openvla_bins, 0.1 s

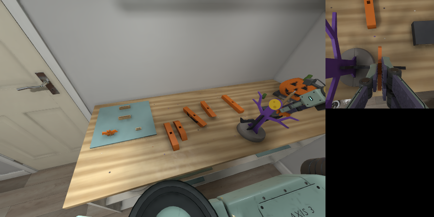R 605 6 533, -6 40 91, 99 -10 10, 5. Base. Head 12 43. Camera 549, 0 -73 -68

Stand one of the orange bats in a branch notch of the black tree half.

128 128 128 128 128 128 0 128 128 128 128 128
